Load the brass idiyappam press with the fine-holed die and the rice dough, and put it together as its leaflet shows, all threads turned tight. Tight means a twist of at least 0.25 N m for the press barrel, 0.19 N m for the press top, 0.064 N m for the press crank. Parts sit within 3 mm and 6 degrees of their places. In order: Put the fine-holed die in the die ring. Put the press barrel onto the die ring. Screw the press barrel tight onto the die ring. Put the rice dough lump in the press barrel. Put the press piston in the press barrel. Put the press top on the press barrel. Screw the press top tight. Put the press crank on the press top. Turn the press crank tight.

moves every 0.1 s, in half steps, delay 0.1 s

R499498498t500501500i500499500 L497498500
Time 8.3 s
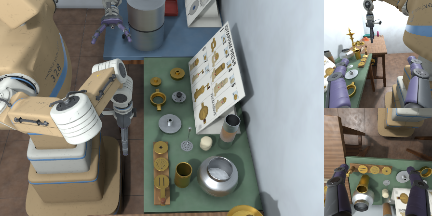C554 R479746398500600500494500600126t500426646i500574647e459658351 L458736502508507401400504492126t500575646i500426647e395728586

R501508487498506494500t500512500i500488500
R505526469494516485500 L498496497
R509536457493522480500t500511499i500489499
R506538454492524479500t500507499i500490499
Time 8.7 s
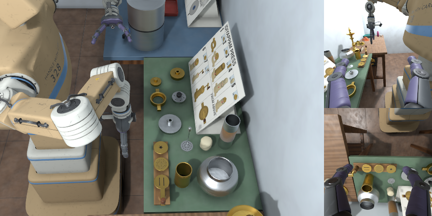C554 R481751392508600496505504600107t500438646i500561647e459660349 L458736502508507401400504492126t500575646i500426647e396728586

R503536453494526477500t500506500i500489500
R500536451497530475500t500505500i500488500 L497498500
R492532451500530473500t500506500i500489500
R487530450503530473500t500507500i500495500
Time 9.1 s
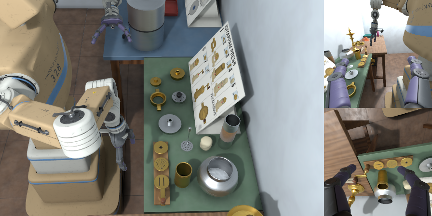C554 R482759383522597490524505597090t500444646i500550647e459664345 L458736502508507401400503492126t500575646i500426647e396728586

R487520465503522480500t500508500i500495500
R492506486503510490500t500508500
R498500497500502497500t500500501i500492500
Rt500510500i500477497
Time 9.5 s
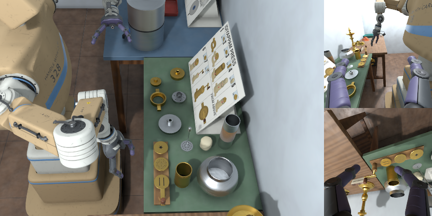C554 R480762377532594488537499593074t500453646i500544647e458668342 L458736502508507401400504492126t500575646i500426647e395728586

R497498500t500502500i500501500
Rt500501499i500503500
Rt500498500i500512501
Rt500499500
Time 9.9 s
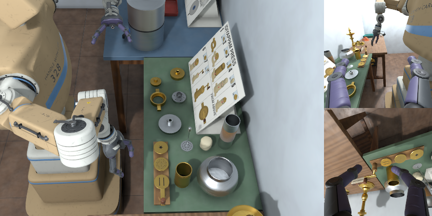C554 R480763377532594488537500593069t500455646i500540646e459668342 L458736502508507401400504492126t500575646i500426647e396728586

hold
L498496497500500497500
L498494494501502494500
L500490490500504490500
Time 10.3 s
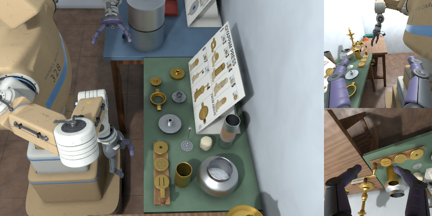C554 R480763377532594488537500593071t500455646i500543647e459668342 L458735501508507401400505493126t500575646i500426647e396728586

L501486484501506484500
L502484479502508479500
L503482476501510474500
L502478472501512467500
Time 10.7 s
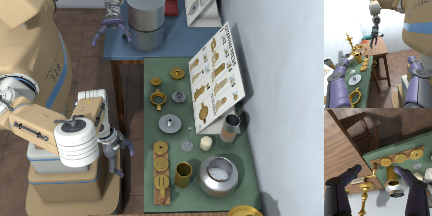C554 R480763377532594488537500593071t500455646i500543647e459668342 L459733498504507400402518498126t500575646i500426647e400729585

L500474468502514462500
L499472464504516458500e550494494
L498472462505518455500e555488495
L497470461504520450500e560486491
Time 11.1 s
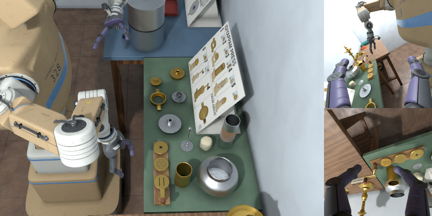C554 R480763377532594488537500593071t500455646i500543647e459668342 L459727490493509401414550511126t500575646i500426647e412728583

L493470459504522448500e563480489
L490472458507524444500e566472490
L488474462510526441500e568464488
L487476465511528440500e568456486
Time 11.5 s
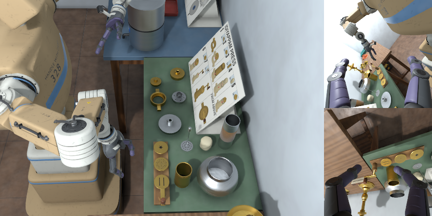C554 R480763377532594488537500593071t500455646i500543647e459668342 L457722481480519404446580527126t500575646i500426647e425723581

L487480468512530437500e567446484
L486486470512532437500e562440483
L488490477515532438500e559428483
L491494484517532438500e547422483
